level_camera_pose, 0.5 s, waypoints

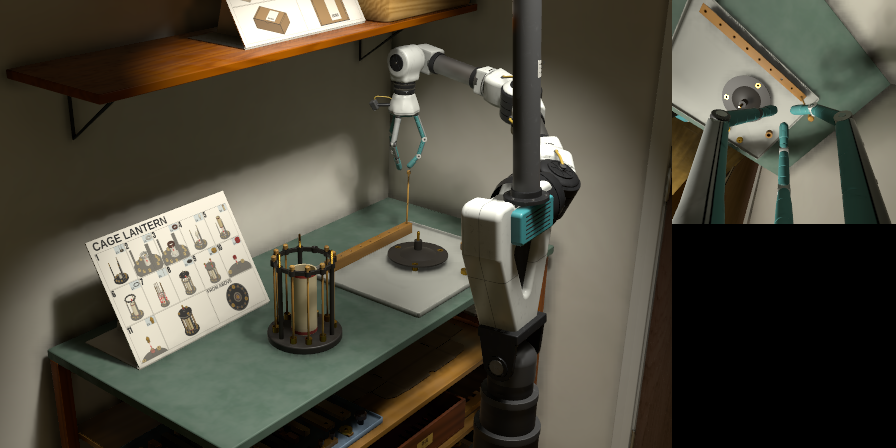R 184 871 2523, 0 100 -1, 49 1 87, 24, tips 0 -18 200, 16 9 200, -16 9 200. Base. Camera 1108, 0 38 92, 100 0 0
R546718881500600499549501587024t500500500i500500500m500500500 B500500500

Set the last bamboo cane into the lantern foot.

R551727894500600500544500590024
